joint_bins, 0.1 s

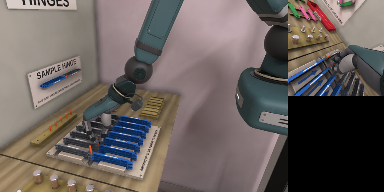R joints -29 41 119 -17 0, 507 264 61, 0 0 -100, 88 48 0, 0, tips 15 41 124, 23 53 125, 7 51 125. Torso joints 635. Base. Camera 215 647 414, 34 -85 -41, -92 -39 4

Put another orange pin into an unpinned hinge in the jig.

128 129 128 127 128 0 128 128 128 128 128 128 128 128 128 128 128 128 128
